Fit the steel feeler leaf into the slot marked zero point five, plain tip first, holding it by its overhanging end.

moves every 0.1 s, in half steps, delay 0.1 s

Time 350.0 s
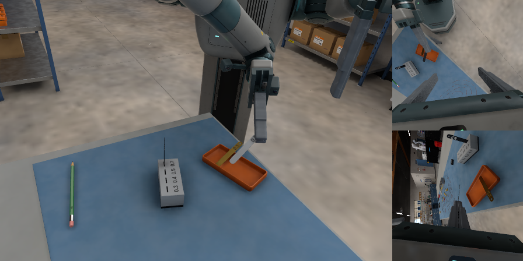C537 R543597369493540409516591539000e488517403 L576554343500600500599500485128e640502398

hold
hold
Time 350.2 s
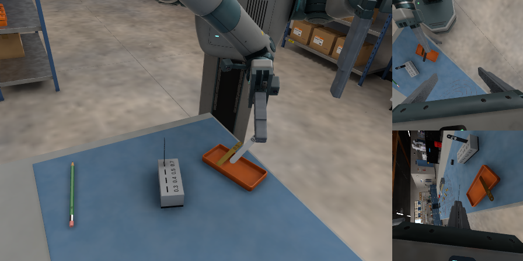C537 R543597370492540409516591538000e489518403 L576554343500600500599500485128e640502398

R493496500502502496500
R484494499503504490500
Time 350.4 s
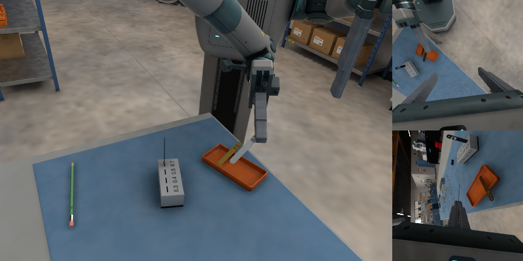C537 R543597369492540409516591538000e489518403 L576554343500600500599500485128e640502398

R471490494507510483500
R460486489509514474500
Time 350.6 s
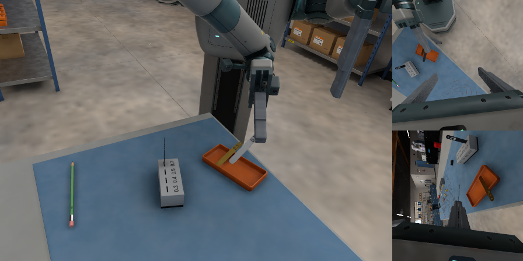C537 R541597369492542409521590539000e485517403 L576554343500600500599500485128e640502398

R450482484511518467500
R444480483513522464500
